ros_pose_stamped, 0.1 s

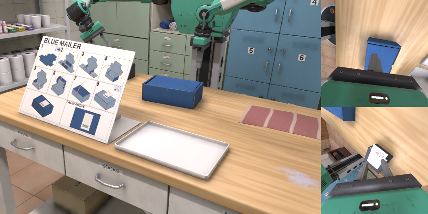R 429 -385 162, -33 47 -82, 46 -68 -58, 40. L 468 97 157, 0 -4 -100, 100 3 0, 0. Base. Camera 1656 404 468, -86 -34 -39, -38 92 4
right_pose: {position: {x: 0.4289, y: -0.3850, z: 0.1617}, orientation: {x: -0.911, y: -0.282, z: 0.093, w: 0.288}}
right_gripper: {position: 0.0400}
left_pose: {position: {x: 0.4683, y: 0.0974, z: 0.1575}, orientation: {x: 0.696, y: 0.717, z: -0.017, w: 0.015}}
left_gripper: {position: 0.0000}
base: {forward: 0.0000, left: 0.0000, turn_left: 0.000}

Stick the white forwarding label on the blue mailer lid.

right_pose: {position: {x: 0.4301, y: -0.3863, z: 0.1572}, orientation: {x: -0.905, y: -0.280, z: 0.098, w: 0.305}}
left_pose: {position: {x: 0.4683, y: 0.0971, z: 0.1574}, orientation: {x: 0.697, y: 0.717, z: -0.016, w: 0.015}}
